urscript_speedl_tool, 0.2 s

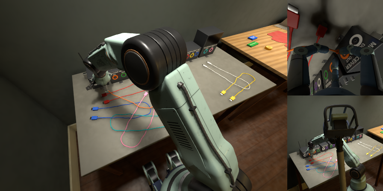R -247 533 501, -17 92 35, -39 -39 83, 29, tips 0 -26 134, 17 10 133, -17 11 133. Base. Camera 589, 0 79 61, 100 0 0

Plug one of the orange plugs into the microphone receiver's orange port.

speedl(in_tool([-0.017, -0.035, -0.149, 0.01, -0.01, 0.04]), a=5)
rq_move(198)
set_thumb([0.000, 0.000, 0.000])
set_index([0.000, 0.000, 0.000])
set_middle([0.000, 0.000, 0.000])
set_base([0.000, 0.000, 0.00])
